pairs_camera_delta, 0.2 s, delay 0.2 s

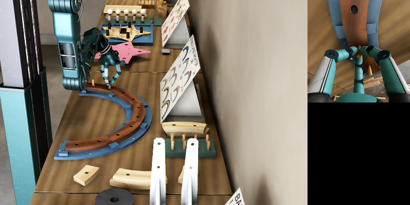R -210 -99 2125, -2 89 45, -95 12 -28, 8, tips 0 -12 152, 10 6 152, -11 6 152. Base. Camera 1788, 2 -89 -45

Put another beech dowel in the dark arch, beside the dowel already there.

position x=+0 y=+7 z=+4 grip=-8 thumb thumb_x=+0 thumb_y=+5 thumb_z=-3 index index_x=-7 index_y=-4 index_z=-3 middle middle_x=+7 middle_y=-4 middle_z=-3 | base forward=+0 left=+0 turn_left=+0.0
